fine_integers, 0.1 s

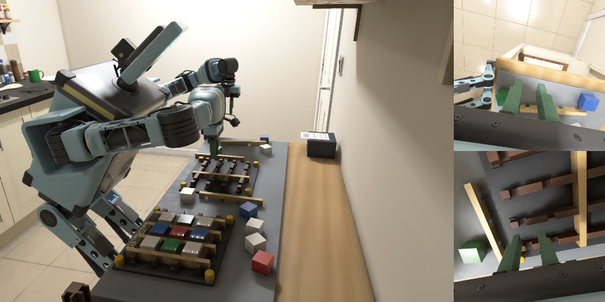R 413 72 935, 0 0 -100, 1 -100 0, 27. L 381 437 992, -2 1 -100, 100 0 -2, 24. Base. Camera 691 -970 1406, -20 90 -39, 98 22 0
41271,7201,93460,-31394,-122,-61,2713,38111,43712,99198,-22037,-22118,148,2413,0,0,0

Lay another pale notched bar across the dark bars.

39086,11778,93469,-31368,-115,-87,2713,38110,43695,99230,-22038,-22129,160,2413,-12,-3,1
